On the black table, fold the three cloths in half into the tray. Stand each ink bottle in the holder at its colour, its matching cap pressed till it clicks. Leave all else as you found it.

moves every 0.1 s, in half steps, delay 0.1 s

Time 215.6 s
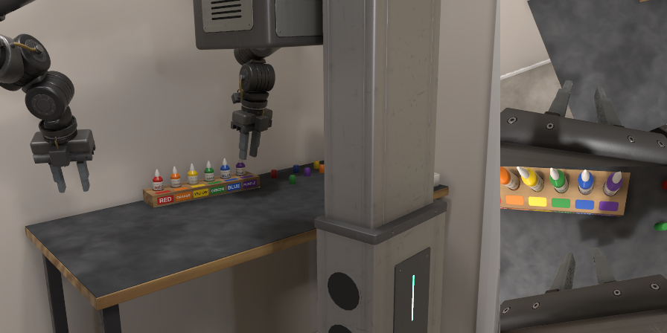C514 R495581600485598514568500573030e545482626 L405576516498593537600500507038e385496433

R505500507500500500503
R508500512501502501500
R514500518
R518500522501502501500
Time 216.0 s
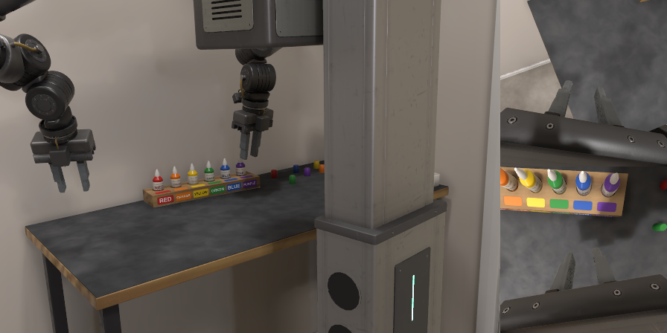C514 R495581601485598515569500573033e547482626 L405576516498593537600500507038e385496433

R520500529503502503500
R521500533503504503500
R521502536503504503500
R522502539503504503500
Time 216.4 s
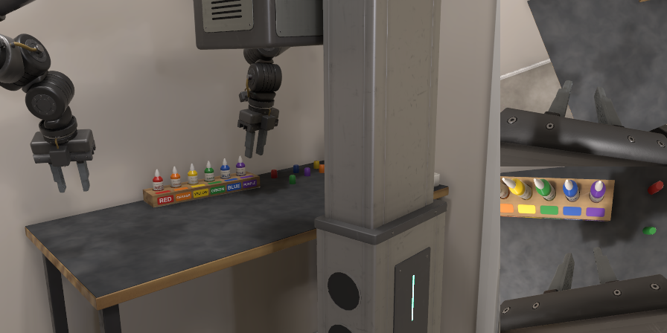C514 R499581607484597517570500572033e553482628 L405576516498593537600500507038e385496433

R523502543504504504500
R525502544504504504500e546492506
R525504547504504504500e544492505
R524504551504506504500e541494502
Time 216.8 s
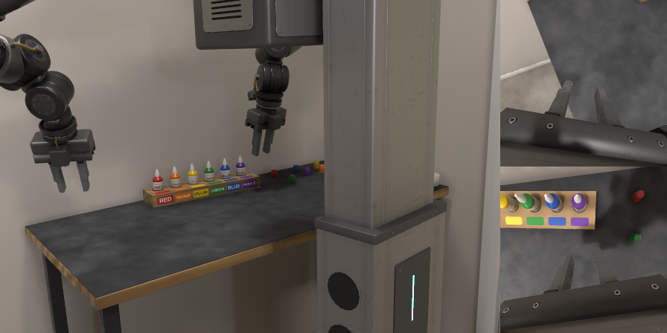C514 R504582615482596520572499570033e562481629 L405576516498593537600500507038e385496433

R524506551504506504500e541494502
R522506550504506504500e540498501
R522508556504506504500e540502498
R521510560506506505500e538504497
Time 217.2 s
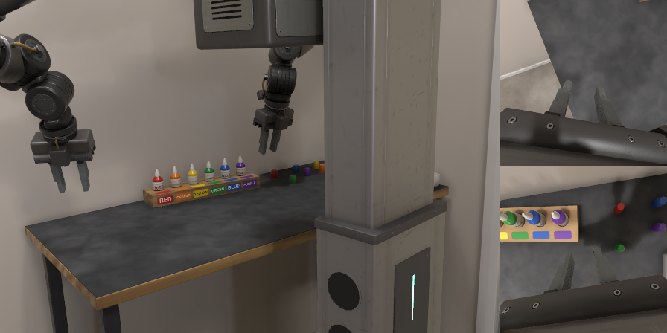C514 R509583626480595523575499567033e571480629 L405576516498593537600500507038e385496433

R520514564507506507500e532502497
R521518563507508507500
R517520562506508505500
R512522557506506505500
